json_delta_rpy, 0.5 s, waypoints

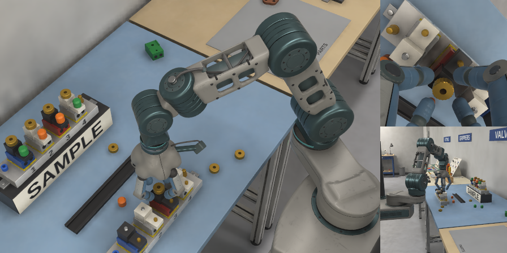R 438 227 109, 0 0 -100, 5 100 0, 40, tips 0 -29 158, 30 0 158, 0 30 158, -30 0 158. Base. Camera -19 742 1149, 37 -52 -77, -82 -57 0

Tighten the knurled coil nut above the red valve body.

{"arm": {"position": {"x": 0.5, "y": -0.5, "z": 0.3}, "rotation": {"roll": 0.1, "pitch": 0.1, "yaw": 68.6}, "thumb": {"thumb_x": 0.0, "thumb_y": 0.1, "thumb_z": 0.0}, "index": {"index_x": -0.6, "index_y": 0.0, "index_z": 0.0}, "middle": {"middle_x": 0.0, "middle_y": -0.1, "middle_z": 0.0}, "ring": {"ring_x": 0.1, "ring_y": 0.0, "ring_z": 0.0}}, "base": {"forward": 0.1, "left": 0.0, "turn_left": 0.0}}
